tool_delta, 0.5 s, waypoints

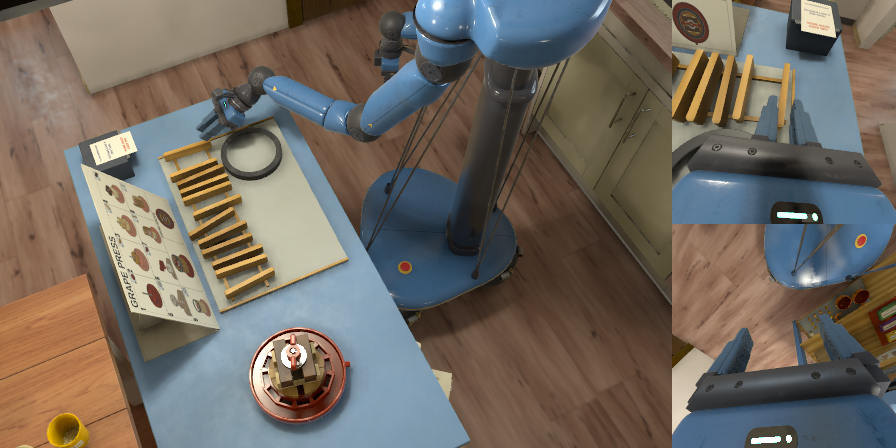R 132 1565 1423, 0 100 0, -7 0 -100, 94. L -388 1488 1176, -76 57 -30, -37 0 93, 21. Base. Camera 2355, -2 86 51, 100 2 0

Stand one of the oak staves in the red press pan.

R500500501 L472500521 B500500500
